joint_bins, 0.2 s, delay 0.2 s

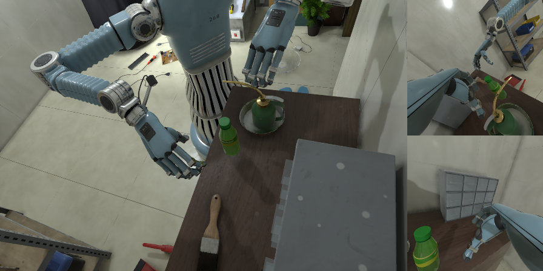R joints 13 92 -1 125 -107 39 -119, 523 -240 968, 0 48 -88, 100 1 0, 86, tips 16 37 127, 25 139 127, 6 139 127, -11 140 122, -28 142 107. L joints 65 56 -19 126 86 -81 16, 455 28 1050, 0 0 -100, -50 86 0, 59, tips 17 -51 128, 25 -126 127, 6 -127 127, -11 -126 123, -27 -129 107. Torso joints 307. Camera 879 -224 1540, -56 5 -83, 42 88 -23

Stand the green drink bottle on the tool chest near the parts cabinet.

113 111 125 126 135 106 117 200 128 128 128 128 129 128 128 129 128 128 128 128 128 128 128 131 128 128 126 130 127 129 139 128 128 128 128 128 128 128 128 128 128 128 128 128 128 128 128
